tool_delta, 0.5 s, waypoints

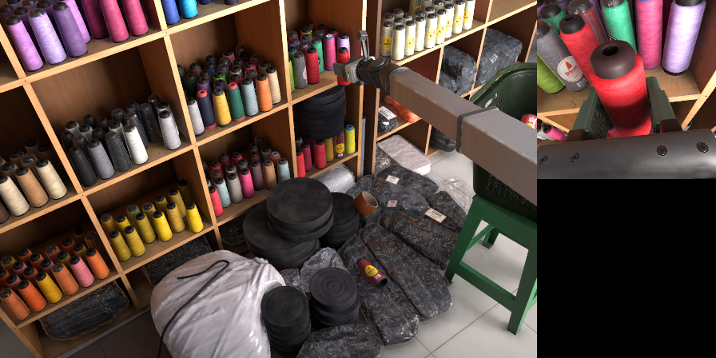R 164 765 1369, -52 28 81, 84 -1 54, 42. Camera 1426, -7 66 74, 99 10 0

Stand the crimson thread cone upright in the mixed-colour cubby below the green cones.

R515512548499506498490
